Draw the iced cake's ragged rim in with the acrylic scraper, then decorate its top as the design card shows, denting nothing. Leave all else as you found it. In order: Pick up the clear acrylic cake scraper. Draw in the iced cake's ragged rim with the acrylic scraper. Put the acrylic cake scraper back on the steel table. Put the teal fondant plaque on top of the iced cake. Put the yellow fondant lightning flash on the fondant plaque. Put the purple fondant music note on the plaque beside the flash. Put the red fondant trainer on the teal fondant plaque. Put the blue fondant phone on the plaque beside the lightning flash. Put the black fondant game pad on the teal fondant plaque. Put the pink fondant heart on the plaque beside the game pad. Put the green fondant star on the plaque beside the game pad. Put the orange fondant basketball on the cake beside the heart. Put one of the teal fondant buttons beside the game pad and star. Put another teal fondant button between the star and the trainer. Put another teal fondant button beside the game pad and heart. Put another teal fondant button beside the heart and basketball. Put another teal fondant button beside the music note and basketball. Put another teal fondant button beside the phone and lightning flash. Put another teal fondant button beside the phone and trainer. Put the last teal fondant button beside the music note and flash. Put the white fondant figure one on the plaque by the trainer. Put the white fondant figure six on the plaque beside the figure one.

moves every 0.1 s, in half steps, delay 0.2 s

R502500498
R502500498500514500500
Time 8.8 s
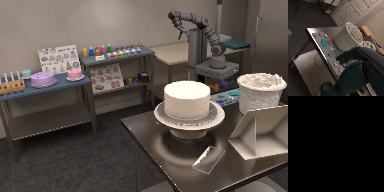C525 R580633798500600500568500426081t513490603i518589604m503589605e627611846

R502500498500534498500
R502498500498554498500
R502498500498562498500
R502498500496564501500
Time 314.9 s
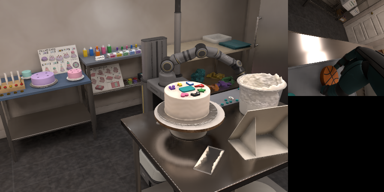C525 R692720726490598484584500446026t513512605i513564605m506536562e602640737

R500474498i501489498m500500497
R498462498
R498452498m500500497
R498446498t501510499i501490499
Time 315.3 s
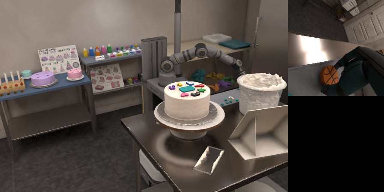C525 R692718726490598484584500446025t513513604i513563605m506536559e601639737

R500452498t500506499i500494499m500500497
R498470498t500505500i500495500m500501498
Rm500501500
R498498500
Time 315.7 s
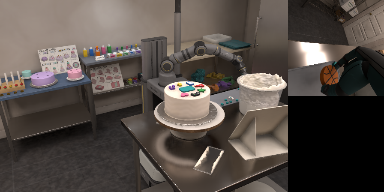C525 R692710726490598484584500446025t513513604i513564605m506536555e600635737

Ri501494499
hold
R490494492
R474484481500502500500
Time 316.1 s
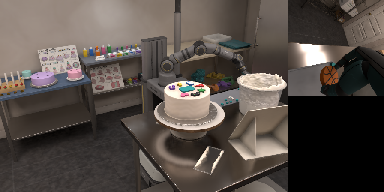C525 R692708726490598484584500446026t513512605i512564606m506537555e599635737

R450470465
R429458451500504500500
R412448438500504500500t500507499
R398442428500506500500t501508499i501493499e417416473
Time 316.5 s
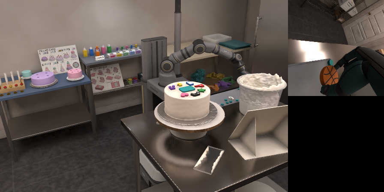C525 R688706723490598484584500446026t513512605i513564605m506537555e596630735

R391438424500506500500t501509499i501492499m500500499
R387436422500508502500t500510499i501491499
R389434422500508502500t500511498i501489498m500500498
R389434422t500512498i501488498
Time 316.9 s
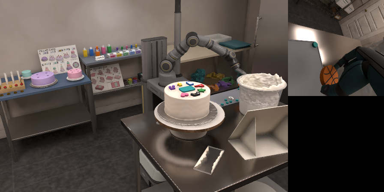C525 R672697712490598484583499444026t513513605i513564605m506537555e582615731

R389434420500506502500
R387434420500506502500
R387434420500508502500
R387434420500508502500
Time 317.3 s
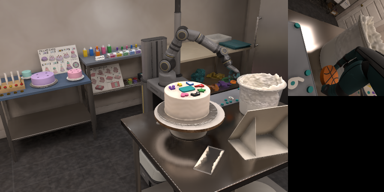C525 R652686699489598484580499441025t513513604i513564605m506537553e565605733

R389436422
R389436420500506502500
R389434422500506500500
R389434420500508500500
